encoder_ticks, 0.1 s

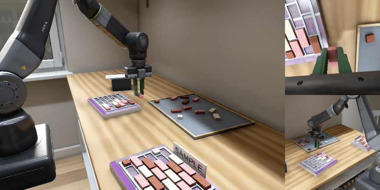R joints -21 41 85 0 54 -66, 556 120 73, 0 0 -100, 100 -5 0, 17. Torso joints 394. Base. Camera 191 -702 370, 40 86 -32, 90 -43 -2
1809,2515,3020,2046,2657,1294,17,394,0,0,2048

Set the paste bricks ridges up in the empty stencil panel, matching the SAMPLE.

1752,2508,3049,2049,2637,1304,0,394,0,0,2048
